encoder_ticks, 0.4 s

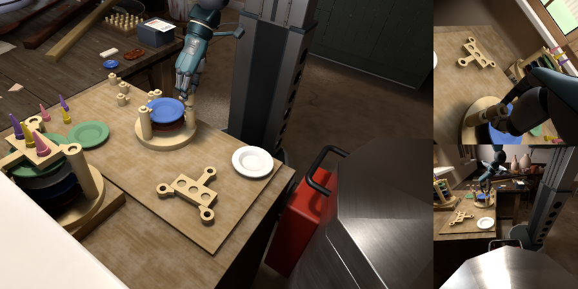R joints -4 65 130 -52 -7, 441 37 870, 1 -7 -100, 99 16 0, 12, tips 15 27 124, 15 64 126, 7 43 71. Torso joints 835. Camera 912 448 1294, -60 -40 -70, -60 80 5
2005,2782,3528,1457,1969,12,15,27,124,15,64,126,7,43,71,835

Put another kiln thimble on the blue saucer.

1999,2786,3526,1456,1969,0,15,30,125,15,62,126,7,43,71,835
